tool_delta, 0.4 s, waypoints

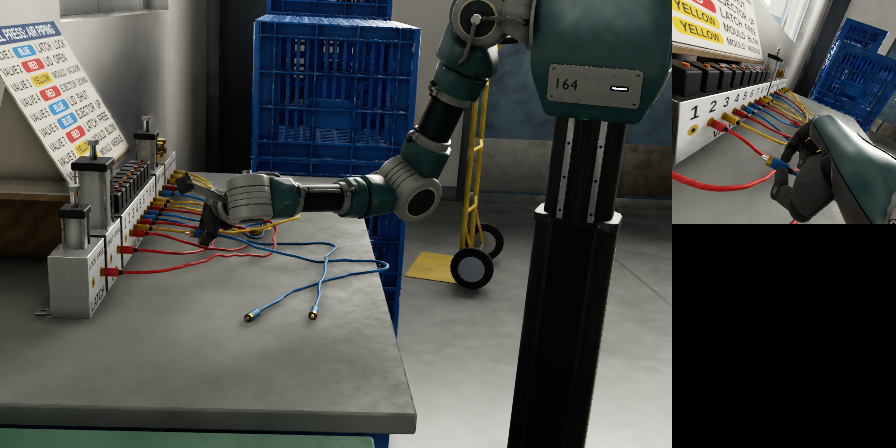R -225 433 1359, -40 85 35, -11 -42 90, 2, tips 18 34 108, 18 56 109, 7 45 63, -10 42 56, -22 42 51. Base. Camera 492, 1 28 96, 100 -5 0

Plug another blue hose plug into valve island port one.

R566503542498498502498t503527479i507472475m500500500r500500500l501499500 B500500500
